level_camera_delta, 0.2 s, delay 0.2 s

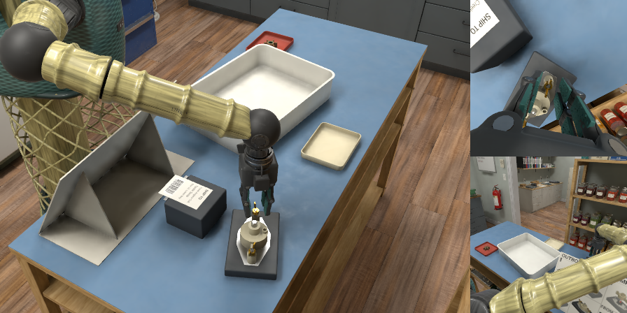R 54 898 836, 0 100 0, 99 0 16, 34. Base. Camera 989, 0 67 75, 100 0 0

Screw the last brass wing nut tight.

R499501500500500500466 B500500500
